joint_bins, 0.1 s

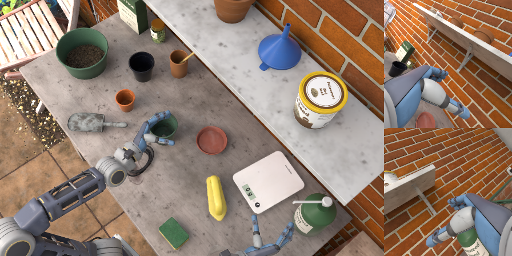R joints -1 -27 -14 142 -6 -38 82, 578 -195 341, 88 47 10, 44 -87 23, 81, tips 13 -10 103, 18 89 104, 3 90 105, -11 90 102. L joints -37 -37 -41 134 1 -17 66, 589 212 340, 79 -61 4, -61 -79 -3, 81, tips 13 10 103, 18 -89 104, 3 -89 105, -11 -90 102. Torso joints 391. Camera 183 -234 1528, 34 30 -89, 68 -73 2

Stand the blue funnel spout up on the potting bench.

128 128 129 128 129 128 128 255 128 128 128 128 128 128 128 128 128 128 128 128 128 128 128 128 128 128 128 255 128 128 128 126 128 128 128 140 127 128 135 129 128
